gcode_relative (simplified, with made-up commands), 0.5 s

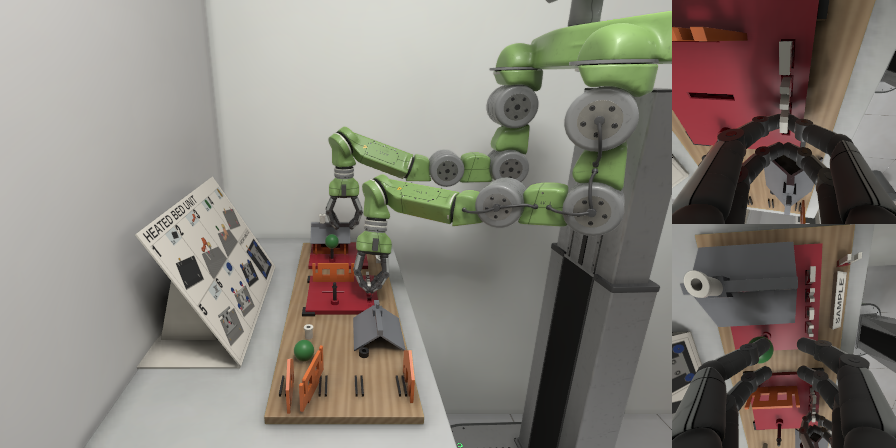R 542 -259 157, 0 0 -100, -100 6 0, 29, tips 18 -23 147, 18 22 147, -18 23 146, -18 -23 147. L 486 -9 64, 11 24 -96, -99 5 -10, 0, tips 18 6 145, 18 -6 146, -18 -5 146, -18 5 146. Base. Camera 596 977 582, -2 -94 -33, -100 2 -1

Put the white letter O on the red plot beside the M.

T1 G91 G1 X0.0 Y0.0 Z0.0 A0.0 B0.0 C0.0 S28.9
T2 G91 G1 X-0.9 Y0.4 Z-7.0
